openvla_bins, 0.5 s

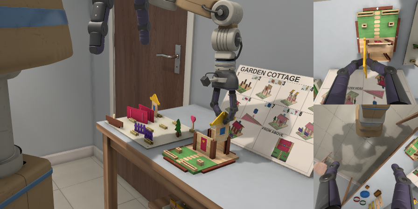R -44 -91 427, -3 96 27, 34 -25 91, 126, tips 0 -74 146, 0 74 147. L 201 45 931, 2 97 23, -57 -18 80, 0, tips 0 7 145, 0 -7 146. Base. Camera 417, 3 -96 -28

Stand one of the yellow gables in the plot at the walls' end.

128 128 128 128 128 128 255 128 128 128 128 128 128 127 157 136 128 128 128 1 128 128 128 128 128 128 128 128 128
